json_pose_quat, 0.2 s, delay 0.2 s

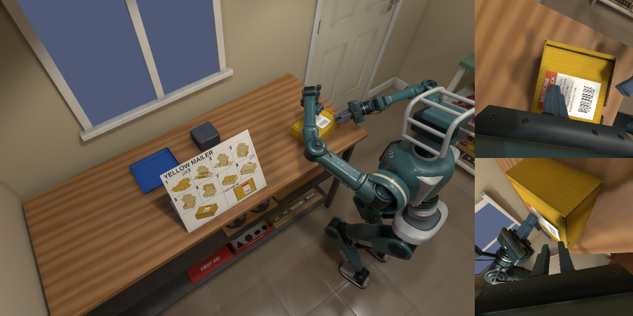R 449 -55 968, 56 74 -38, -56 0 -83, 18. L 564 -16 948, 2 -37 -93, -100 -2 -1, 0. Base. Camera -57 1032 2095, 47 -39 -79, -68 -73 -5
{"right": {"position": [0.449, -0.055, 0.968], "rotation": [0.555, -0.705, 0.438, -0.050], "gripper": 0.018}, "left": {"position": [0.564, -0.016, 0.948], "rotation": [0.128, 0.702, -0.687, 0.139], "gripper": 0.000}, "base": [0.000, 0.000, 0.000]}

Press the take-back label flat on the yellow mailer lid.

{"right": {"position": [0.435, -0.109, 0.986], "rotation": [0.555, -0.707, 0.435, -0.048], "gripper": 0.030}, "left": {"position": [0.530, -0.018, 0.958], "rotation": [0.128, 0.702, -0.688, 0.136]}}
